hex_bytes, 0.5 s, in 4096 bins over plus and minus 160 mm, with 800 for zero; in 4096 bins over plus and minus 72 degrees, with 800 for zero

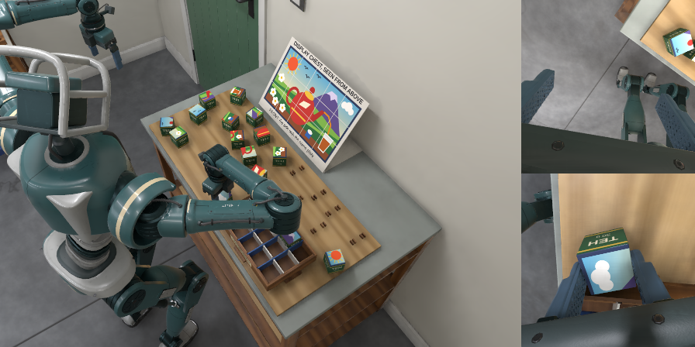R -127 1150 743, 0 100 0, 61 0 79, 47. L -519 907 1140, 0 100 0, 81 0 -59, 110. Base. Camera 2011, 0 81 59, 100 0 0

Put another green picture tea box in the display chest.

7FA8035758008008009C3800800800800800800000800800800
